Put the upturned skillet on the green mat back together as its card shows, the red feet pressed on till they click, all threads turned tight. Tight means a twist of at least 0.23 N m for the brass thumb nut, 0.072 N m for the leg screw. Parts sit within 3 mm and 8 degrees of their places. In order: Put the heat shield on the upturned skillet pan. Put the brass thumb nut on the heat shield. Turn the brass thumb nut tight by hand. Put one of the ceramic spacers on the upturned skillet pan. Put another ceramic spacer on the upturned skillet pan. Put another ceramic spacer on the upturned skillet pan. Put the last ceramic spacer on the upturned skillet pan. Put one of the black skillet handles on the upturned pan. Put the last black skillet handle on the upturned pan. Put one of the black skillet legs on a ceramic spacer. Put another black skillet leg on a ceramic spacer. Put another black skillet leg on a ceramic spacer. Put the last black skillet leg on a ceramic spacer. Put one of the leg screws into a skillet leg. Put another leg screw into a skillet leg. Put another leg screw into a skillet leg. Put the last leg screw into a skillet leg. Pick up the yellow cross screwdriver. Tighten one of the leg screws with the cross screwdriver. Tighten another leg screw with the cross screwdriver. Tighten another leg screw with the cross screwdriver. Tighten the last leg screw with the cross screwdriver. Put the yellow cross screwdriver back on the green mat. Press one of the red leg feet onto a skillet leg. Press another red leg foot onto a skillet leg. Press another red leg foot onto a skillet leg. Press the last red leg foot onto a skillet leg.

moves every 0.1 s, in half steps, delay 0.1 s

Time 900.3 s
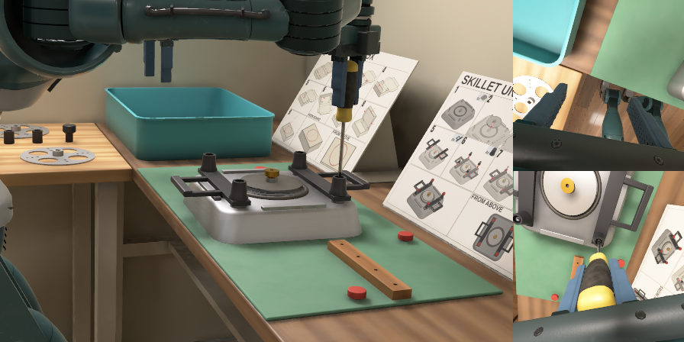C516 R536559575501600500574499568029e513520504 L446566661500600500549500413080e375521680

R501504501500602500500
R500498500500566500500
R500490500500518500500
R500490500500456500500
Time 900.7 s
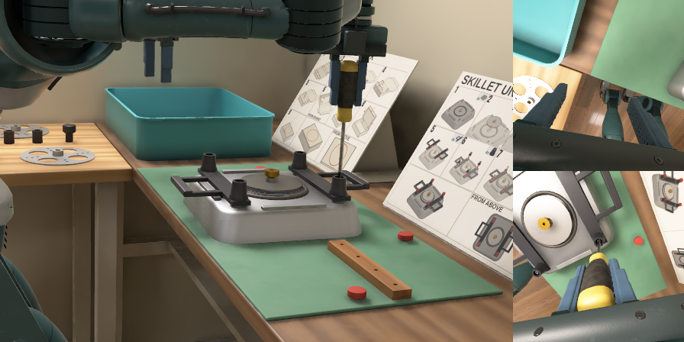C516 R536559576500600500600500506029e513519505 L446567661500600500549500413080e375520680

R499494499500408500500
R499500499500384500500
R501500499500380500500
R501500499500382500500
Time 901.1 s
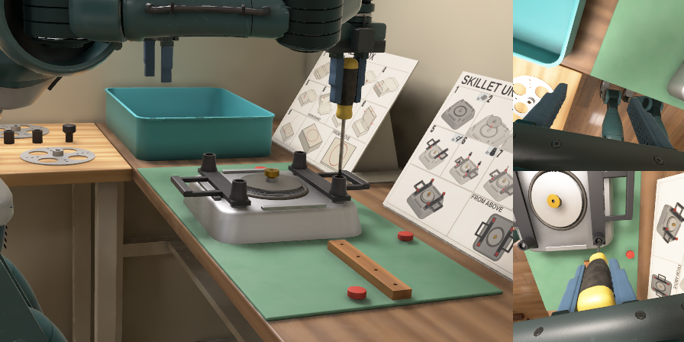C516 R536557575500600500582499558029e513519505 L446566661500600500549500413080e375520680

R501500499500382500500
R500500500500380500500
R500498500500378500500
R500498500500380500500
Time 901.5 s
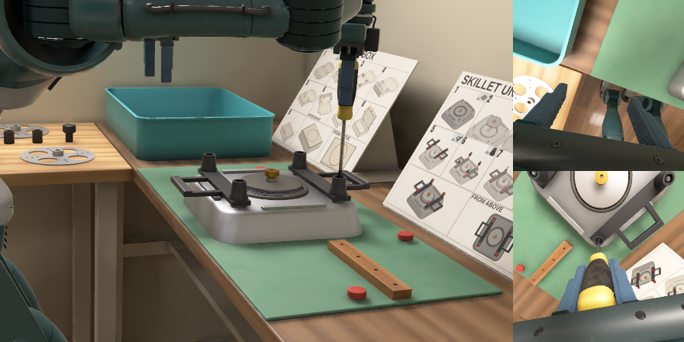C516 R536558575500600500507500600029e513519504 L446566661500600500549500413080e375520680

R501500499500380500500
R501500499500380500500
R503500500500380500500
R501498501500380500500
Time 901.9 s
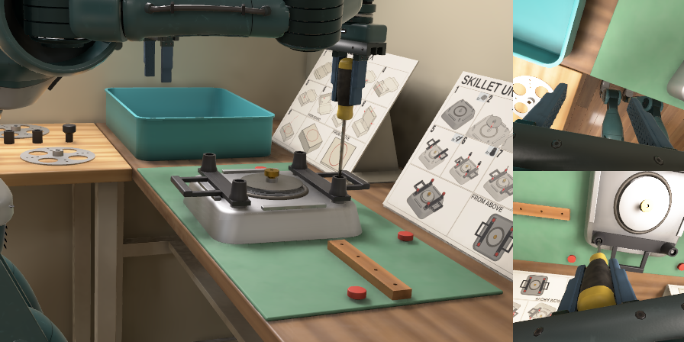C516 R536558575500600500426500567029e513519504 L446567661500600500549500413080e375520680

R500498503501380499500
R500500500500380500500
R500500500500380500500
R500500503500380500500
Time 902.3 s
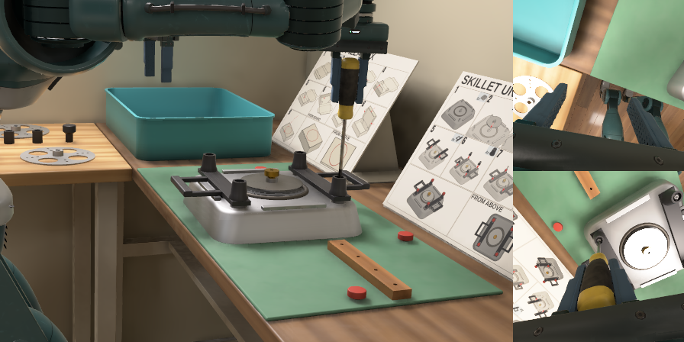C516 R536557575501600500401501485029e513518504 L446567661500600500549500413080e375520680

R500500503500380500500
R500500500500382500500
R500500500500382500500
R499502501500380500500
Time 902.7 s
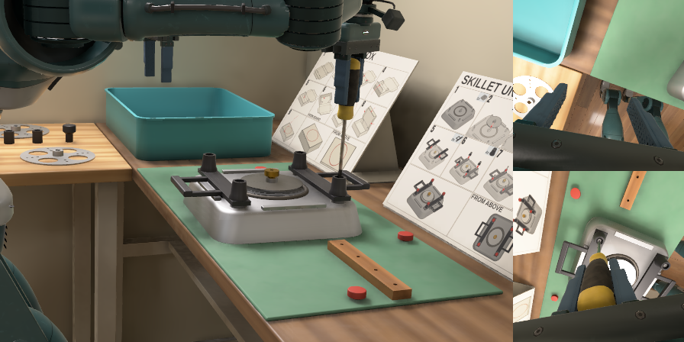C516 R536558576501600501450501413029e513518505 L446567661500600500549500413080e375520680

R499502501500388500500
R499506501500430500500
R500510500500484500500
R500510500500544500500
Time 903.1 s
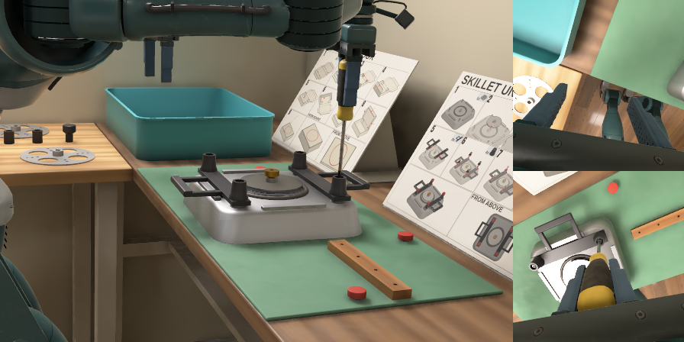C516 R536558576500600501521501402029e513519505 L446567661500600500549500413080e375520680

R500506500500584500500
R500506500500566500500
hold
R500506500501506501500
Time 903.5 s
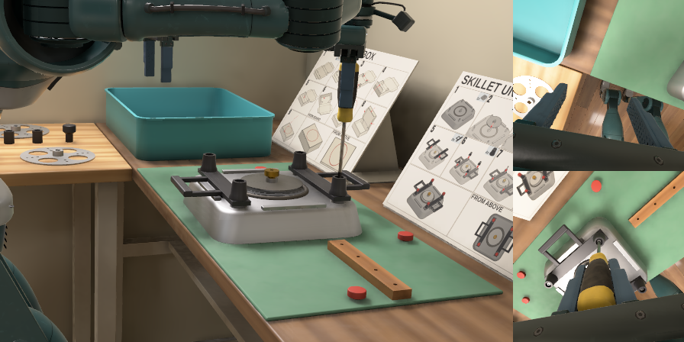C516 R536559576501600500482500402029e513519505 L446567661500600500549500413080e375520680

hold
R500506500501510501500
R501506501500550500500
R501506501500594500500
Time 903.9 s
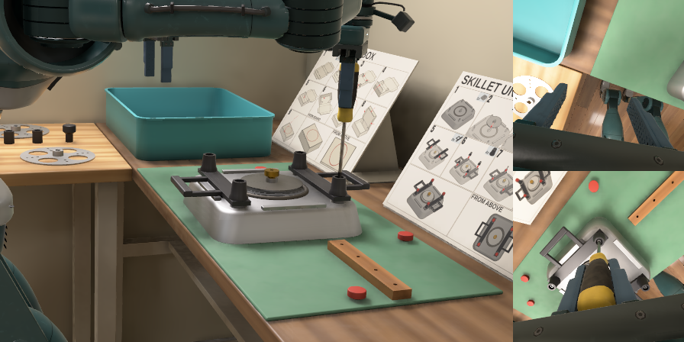C516 R536559575501600501478501403029e513519504 L446567661500600500549500413080e375520680

R501506499501616501500
R501506499501620501500
R500508500500620500500
R500508500500620500500
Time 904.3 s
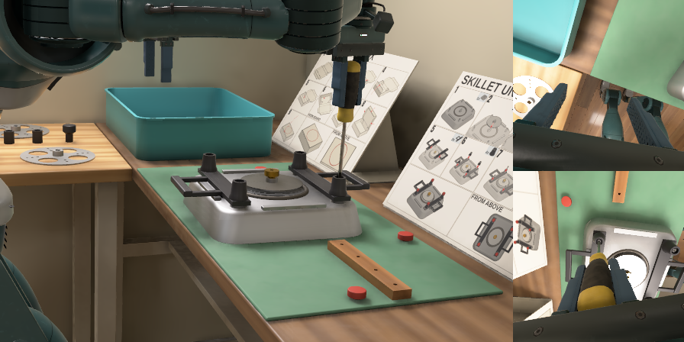C516 R536559575500600500416500445029e513520505 L446566661500600500549500413080e375520680

R499508499501620499500e500498494
R499508499501622499500
R500508500500622500500
R500508500501622501500
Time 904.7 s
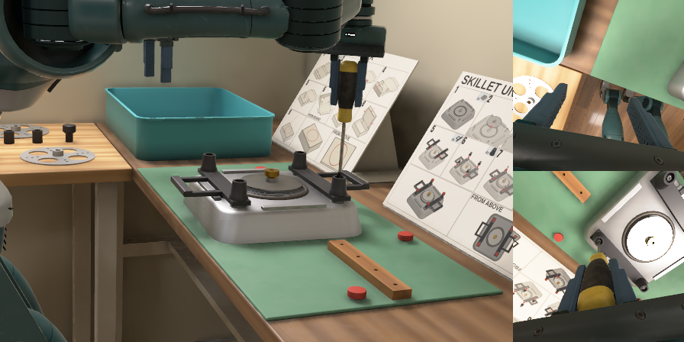C516 R536559575501600500404501529029e513519504 L446567661500600500549500413080e375521680

R500508500500620500500
R500508500500622500500
R500508500500622500500
R500508500500622500500
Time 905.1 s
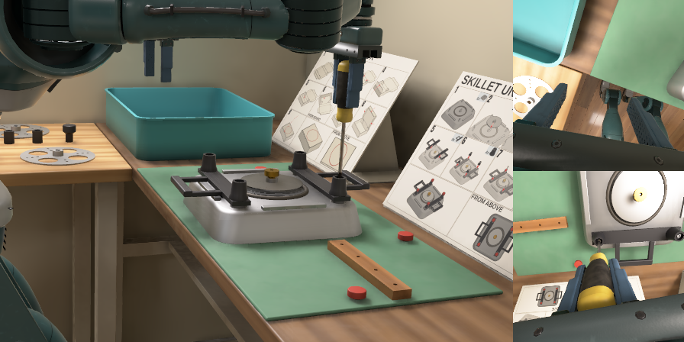C516 R536559575500600500462500593029e513519505 L446566661501600500549500413080e375521680

R500508500500620500500
R500508500500622500500
R500508500500622500500
R501508501500622500500
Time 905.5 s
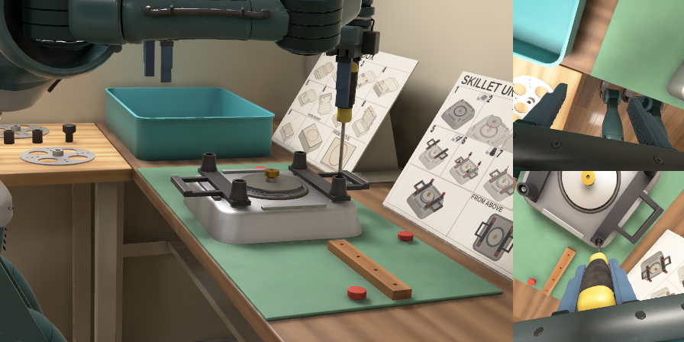C516 R536559575500600500548500588029e513520505 L446566661500600500549500413080e375521680

R501508501500622500500
R501508501500614500500
R500508500500574500500
R501508499501530501500
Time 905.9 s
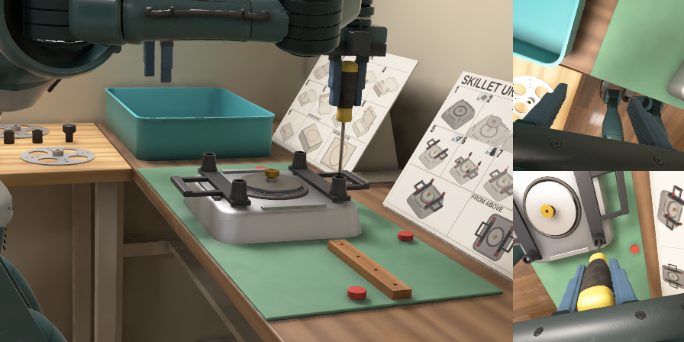C516 R536559576501600500598499522029e513520505 L446566661500600500549500413080e375521680

hold
hold
R500504500500496500500 L514496483496494499460
R500498500500488500500 L526492464490488499460
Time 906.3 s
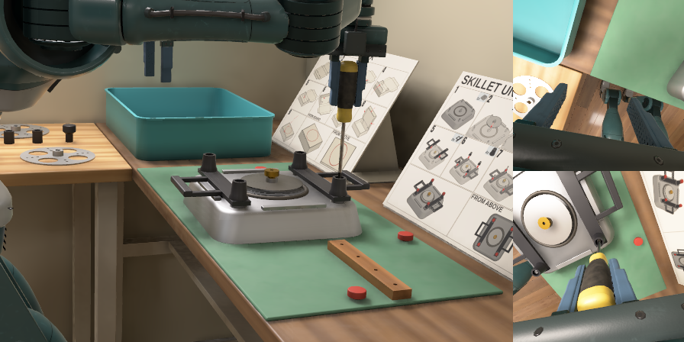C516 R536559576500600501600499510029e513521505 L446566661500600500549500413080e375521680

R499478501501488501500 L535490451479474499460
R493458502501488501500e499464499 L538488445467460500460
R478458506504470501500e498460496 L536484444463456501500
R466474510508448500500e500482489 L536486444463456504500
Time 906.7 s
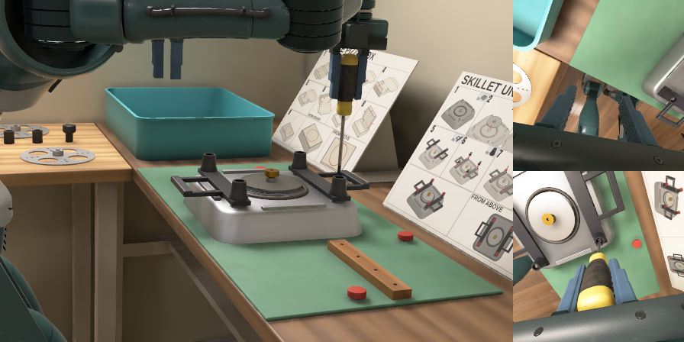C516 R535555576500600501598500519029e513517505 L453564651502599486565488425053e381521680

R468490508510436498500e501500487 L538486445461456507500
R473494508510436498500 L538484445461456510500
R476498508511436497500 L536484446461458513500
R478498506511436497500 L535484445461460516500
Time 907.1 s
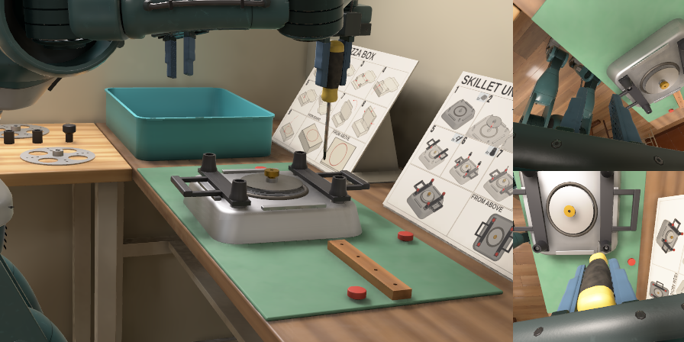C516 R528551578499600507581496558029e513515502 L461561639506591460586475456031e386522680

R478500506513434495500 L536484444460462517500
R476498508511436494500 L536484446460462520500
R476500508511436491500 L535484448460464523500
R478500509512436490500 L535486445460468525500
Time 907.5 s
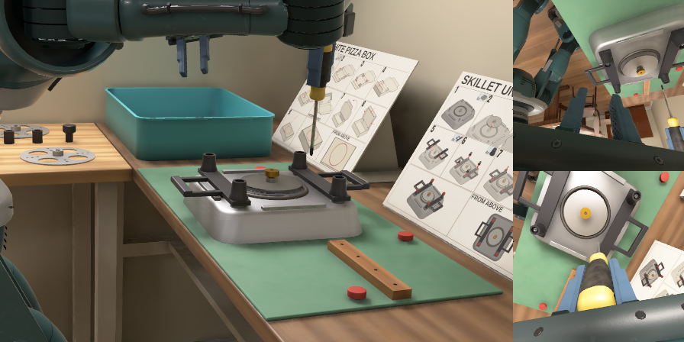C516 R524551579498599515545487589029e513517499 L469558627510577438597479491031e392526679

R479500508512436490500 L538488442464474524500e531512493
R478500506512436490500 L536492441470478521500
R478502506514438488500 L525500452481486512500
R478500506514438485500 L512510467
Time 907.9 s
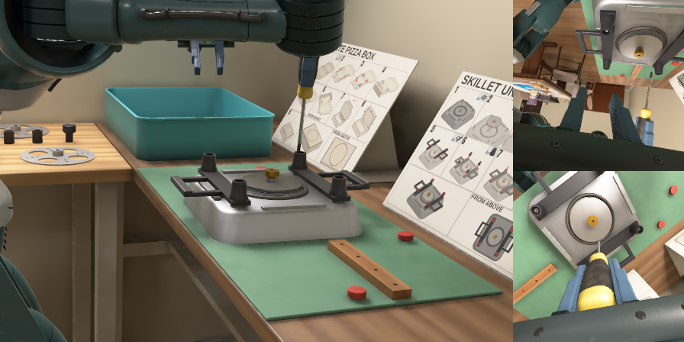C516 R519551581497597523497477597029e513520497 L477555615513561422599498515031e398529677

R478500506512438484500 L504508484
R476502508514438483500
R476502508514438483500 L499502501
R478502506515438481500
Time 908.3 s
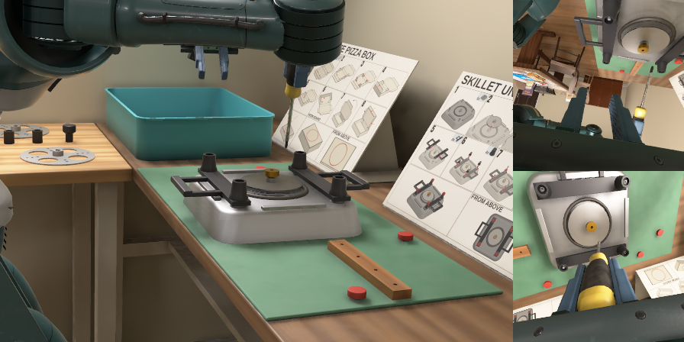C516 R514551583496595530451472583029e513522494 L479556610513558420599501517031e400530677

R478502506513438480500
R478502506515440478500
R478500509515440478500 L500500500
R478502506513440477500
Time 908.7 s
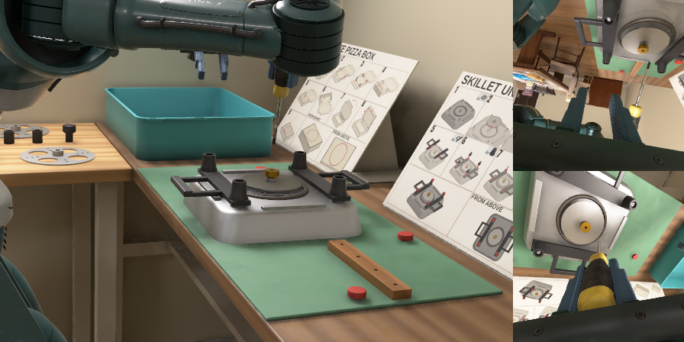C516 R509552584495592538416475548029e512525492 L478557611514558420599500517031e400530677

R478502506515440475500
R478502506516442474500
R478500506516442471500
R478500506516442471500
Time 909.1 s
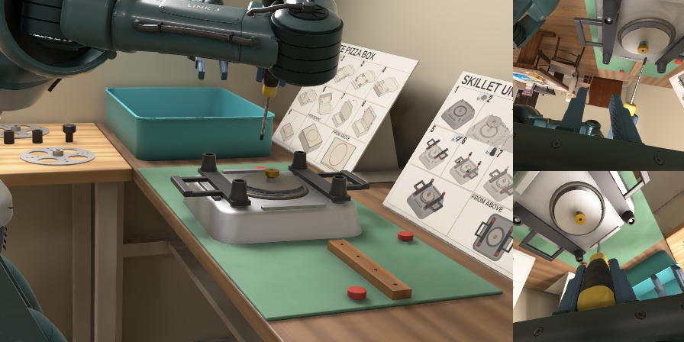C516 R504552586493589545401490505029e512528489 L478557611514558420599500517031e400530677

R476502508516444471500
R478502509515444470500
R478502506516444468500
R478502506516446468500
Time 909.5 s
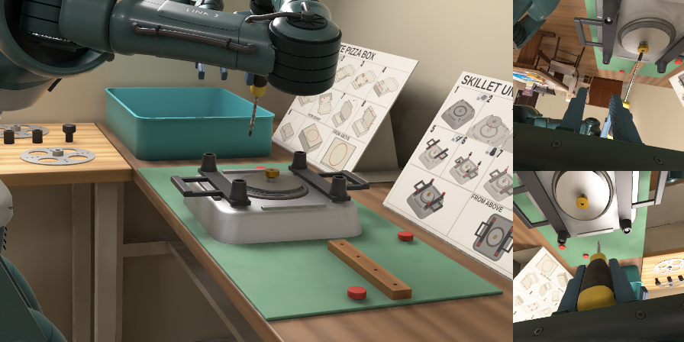C516 R499552587492585552408514463029e511530488 L478557610513558420599500517031e400530677

R478500506517446467500
R478500506517446464500
R478502506517448464500
R478500506516448463500
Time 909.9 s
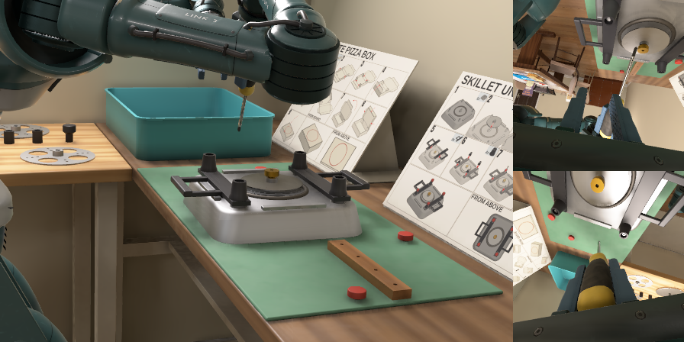C516 R494553589491581559436541434029e511533486 L478557611513558420599500517031e400530677

R478500506516448463500
R476502508517450461500
R473502508518452460500
R468502508517454461500
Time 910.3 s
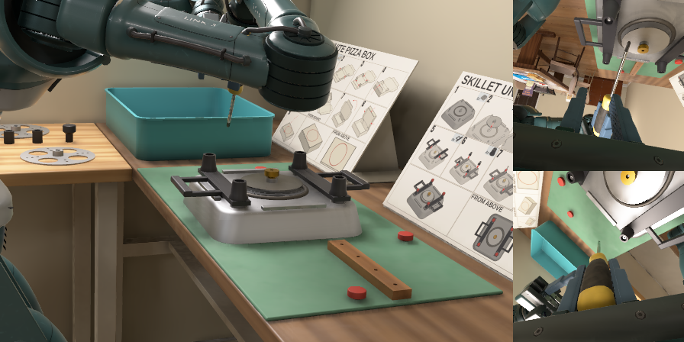C516 R489553591490576565479562424029e510535485 L478557611513558420599500517031e400530677

R465504508512464470500
R468504508508476480500
R479502505504488490500
R492500500503496497500
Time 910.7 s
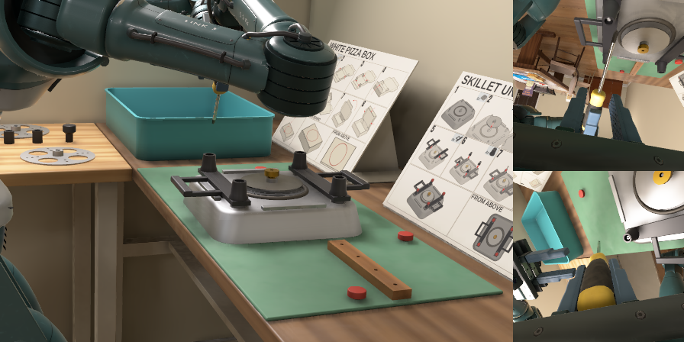C516 R482554592489572569514569429029e510536485 L478557611513558420599500517031e400530677

hold
hold
L502512480500498497500
L503524462500496497500
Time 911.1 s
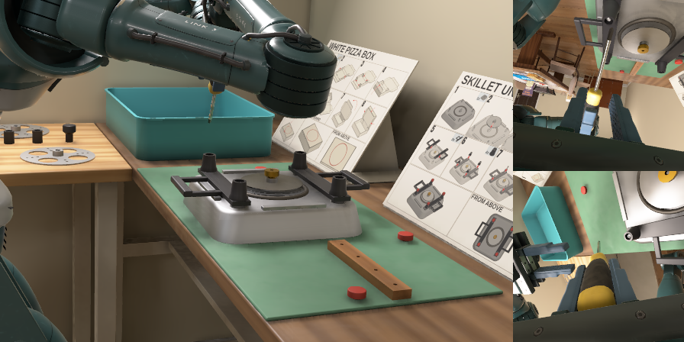C516 R481554592489571569517570431029e510537485 L478557610513558420599500517031e400530677

L505532453
L508530456501498499500
L507524466
L505516480
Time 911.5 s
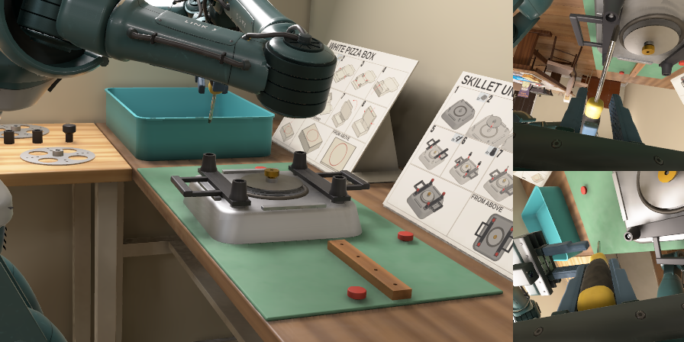C516 R481554592489571569517570430029e510536485 L480563602516558420598499519031e403533676

hold
L500502497
L500500500500500500469
hold
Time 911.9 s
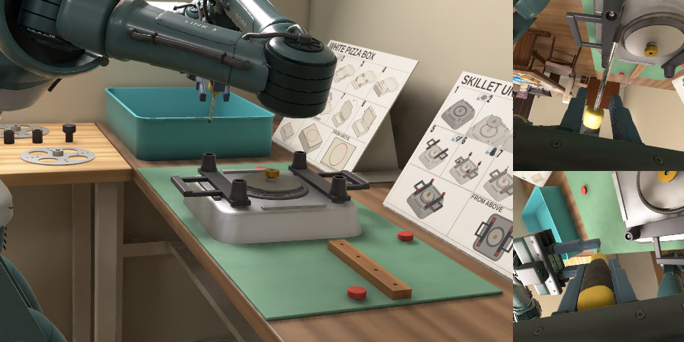C516 R481554592489571569517570430029e510536485 L480565599516559421598498519031e404534675

hold
hold
hold
hold
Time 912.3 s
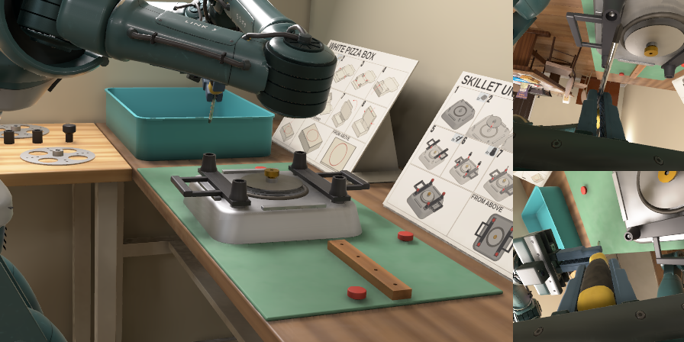C516 R481554592489571569517570430029e510536485 L480565599516559421598499519006e404534675

hold
hold
R500500500500500500521
hold
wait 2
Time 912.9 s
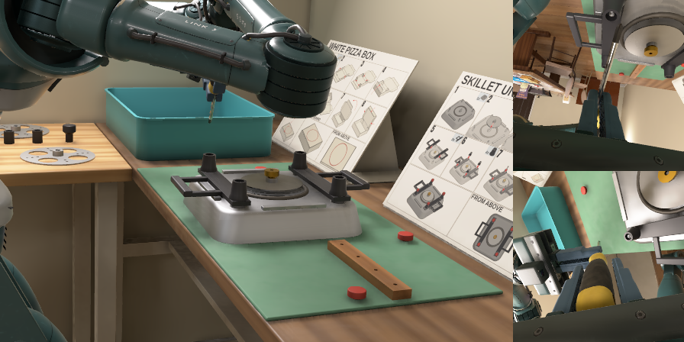C516 R481554592489571569517570430041e510536485 L480565599516559421598498519005e404534675

hold
hold
R501490493
R505474477
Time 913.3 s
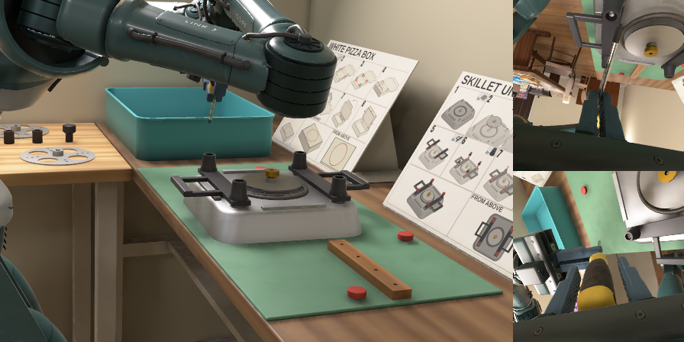C516 R481554592489571569516570430050e510536485 L480565599516559421598499519005e404534675

R508452453
R512432432
R523438417494498497500
R539466408484496493500
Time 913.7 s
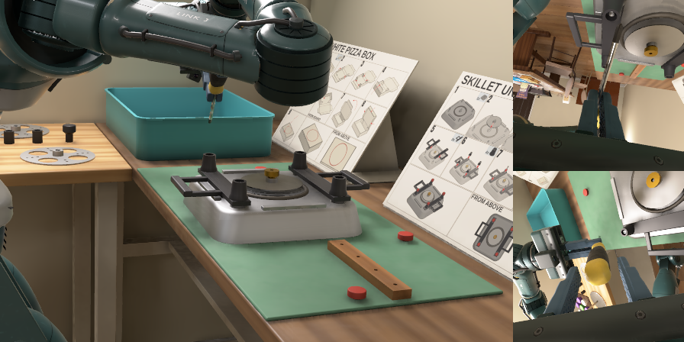C516 R484542581489571569517570430050e508531477 L480565599516559421598498519005e404534675

R555504406474492490530
R563534409461486486500e480484457
R569552411454484485500e488486475 Le499496501
R569560414453482483500
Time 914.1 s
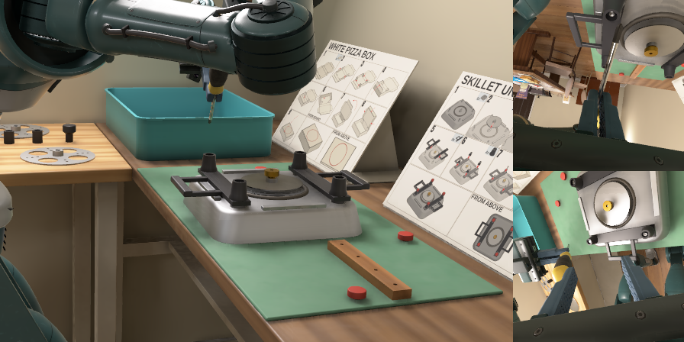C516 R495544561492585551528551419064e502526463 L480565599516559421598498519005e404534675

R572564414451482485500
R571564415451482488500
R569560420453482489500
R564556423460484490500
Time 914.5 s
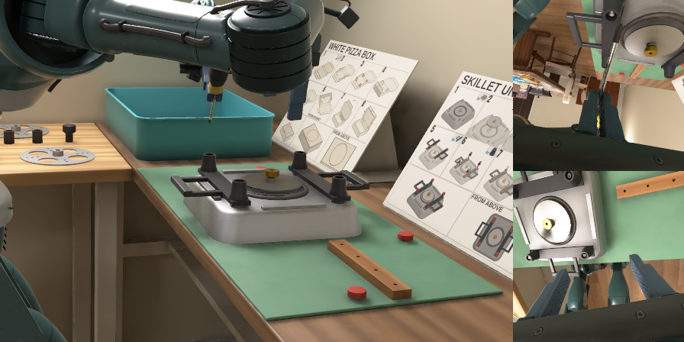C516 R510557543496598519543519412080e501526461 L480565599516559421598498519005e404533675

R553546437470488494500
R537532458481494496500
R522520477
R508508488
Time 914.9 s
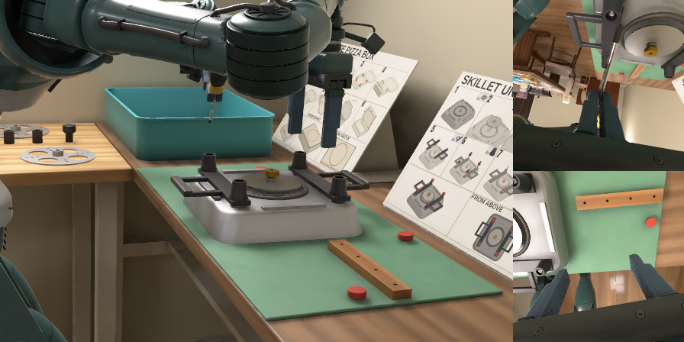C516 R520566532499600501549501413080e501527461 L480565599516559421598499519005e404533675

hold
R500500500
hold
B500500496
B500500485
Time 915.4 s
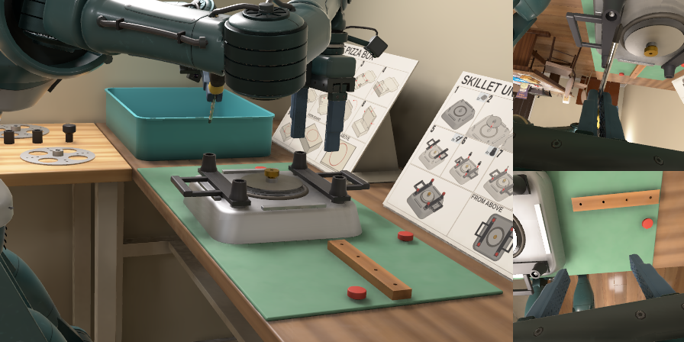C516 R521566531500600500549500413080e500527460 L480565599516559421598498519005e404533675

B500500470
B500500455
B500500443
B500500435
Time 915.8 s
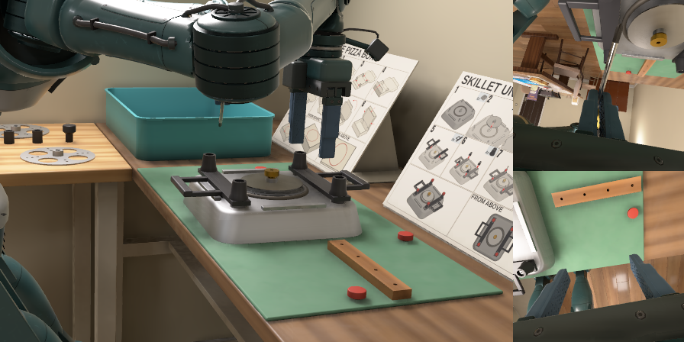C516 R518566518500600500540500408080e493527452 L485565590508559419600499509005e415533674

B500500431
B500500430
B500500433
B500500439
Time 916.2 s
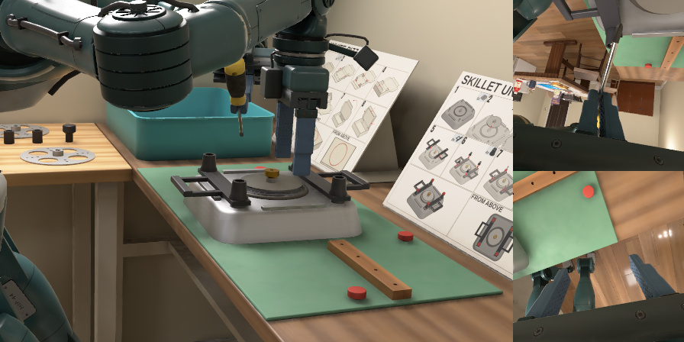C516 R510566494500600500520500402080e472527434 L492565571491559419599499488005e440533668

B500500450
B500500465
B500500481
hold
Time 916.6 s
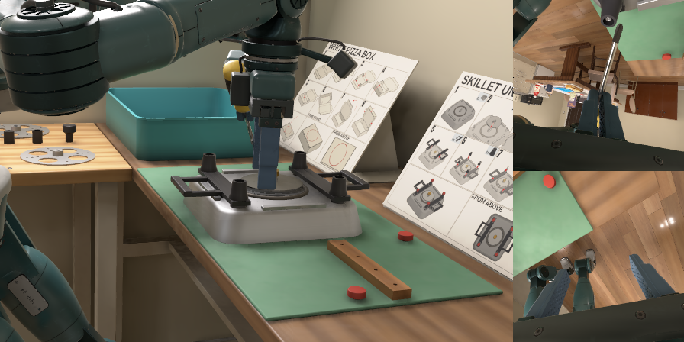C516 R502566479500600500507500400080e453527424 L495565558480559421597499475005e458533660

hold
hold
hold
hold
L516508518503498500500
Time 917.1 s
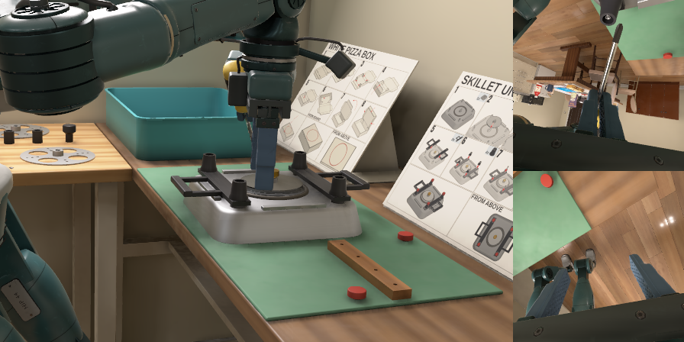C516 R502566479500600500507500400080e452527424 L495565558480559421597498475005e459533659

L534516540507496501500
L553526563517490505500
L568534580529484507500
L575538589537478507500
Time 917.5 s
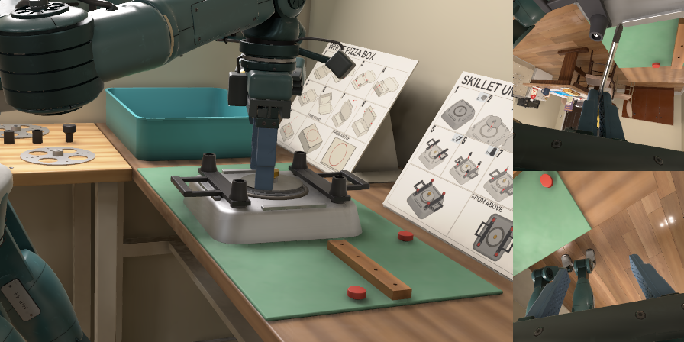C516 R502566479500600500507500400080e452527424 L501568565482563425598502478005e459533660

L577540591538476506500
L575538589540474504500
L575538592540472504500
L578538592538470500500
